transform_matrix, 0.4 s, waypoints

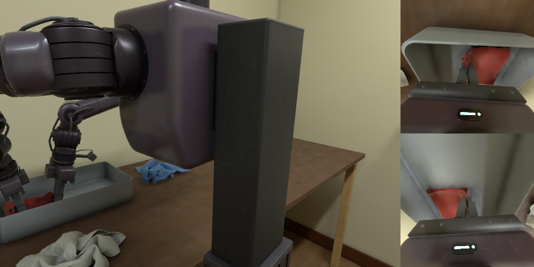R 527 136 851, 15 19 -97, -99 10 -13, 4. L 536 234 850, 11 -22 -97, 99 -9 13, 4. Base. Camera -331 412 1271, 64 -73 -25, -75 -66 2
right matrix: -0.070 -0.987 0.145 0.527 -0.976 0.098 0.193 0.136 -0.205 -0.128 -0.970 0.851; gripper: 0.004
left matrix: 0.119 0.987 0.105 0.536 0.972 -0.094 -0.216 0.234 -0.204 0.128 -0.971 0.850; gripper: 0.004
base: 0.000 0.000 0.000

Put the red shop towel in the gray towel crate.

right matrix: -0.076 -0.990 0.119 0.516 -0.975 0.099 0.197 0.137 -0.207 -0.102 -0.973 0.842; gripper: 0.000
left matrix: 0.113 0.990 0.080 0.525 0.973 -0.094 -0.212 0.235 -0.203 0.102 -0.974 0.841; gripper: 0.000
base: 0.001 0.000 0.000
